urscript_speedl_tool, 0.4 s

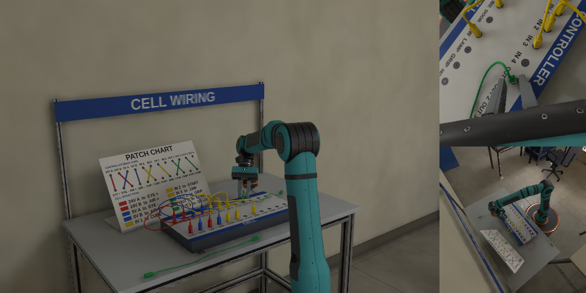R 89 621 1658, -10 83 -54, -98 0 18, 23. Camera 694, 0 24 97, 100 2 0

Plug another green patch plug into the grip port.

speedl(in_tool([0.027, -0.028, -0.158, -0.17, -0.36, 0.35]), a=5)
rq_move(202)
